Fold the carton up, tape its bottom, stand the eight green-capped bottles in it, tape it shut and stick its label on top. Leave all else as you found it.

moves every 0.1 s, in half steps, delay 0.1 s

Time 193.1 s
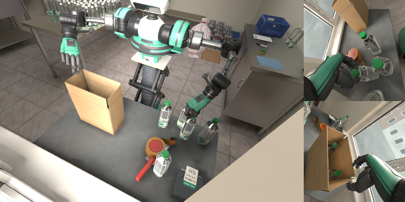C546 R406606403482597483541492409055t515512624i524581625m506582625r490541565l478540558e378582510 L561639367517598490596486523020t516472624i525438625m506435626r490460559l479459554e616583447

R396500574499552468500l500499501 L426390496t502470488l500499498
R400500570498550470500 L408388492500502500500t502471489m499519492r500499498
R411500561498544472500 L406390490500502500500i497514495m500518492r500499499l500499499
R430500546500534478500 L406392492500504500500e423536411
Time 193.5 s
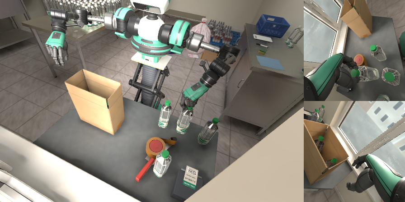C546 R387605417497599485505486401055t515512624i524581625m506582625r490540566l478539559e376584529 L549620366517598490597486522020t516471624i524438625m505435626r490459557l478459552e611590438

R449500534501526484500 L406392492t501472489r499498499e413512413
R474500520501514492500 L406392492498504500500
L406394492i498513495
L404392492
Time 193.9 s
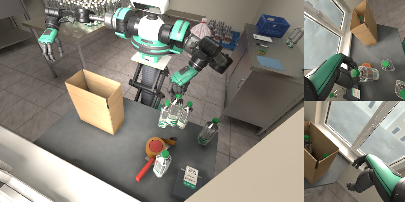C546 R376606424507599485484486402055t515512624i524581625m506582625r490540566l478539559e377585537 L530599364516598489597486520021t515472624i524438625m506435626r490457556l478458551e594593421

R500500500 L404392492500502500500
L404392494500504500500
L402396500e402412476
L397406512498504500500e412414491
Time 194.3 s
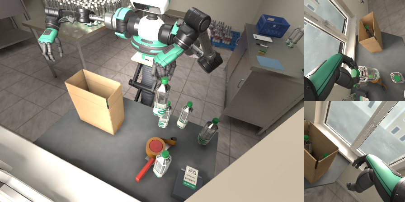C546 R376606424506599485484486402055t515512624i524581625m506582625r490540566l478539559e377585537 L511578362516598490597486518021t515472624i524438625m507435626r490457556l478458551e572584409

L390418523498504502500e408422498
L382440538498506502500e407446502
L377458550e413458507
L377474560498504500500e419470511
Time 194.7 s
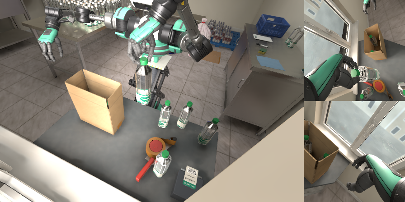C546 R376605424506599485484486402055t515512624i524581625m506582625r490540566l478539559e377584537 L490562366516598489598486515021t515472624i524438625m507435626r490457556l478458551e554568408

L376476564498504500500
L378482568500506500500
L382482567500506502500e421466530
L399484558e441464533
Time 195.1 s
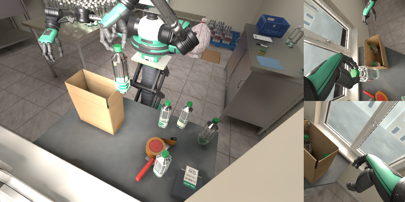C546 R376606424506599485484486402055t515512624i524581625m506582625r490540566l478539559e377585537 L465559378516598488598485512021t515472624i524438625m507434626r490457556l478458551e537563412

L424486544
L458490525500502500500
hold
R502498500
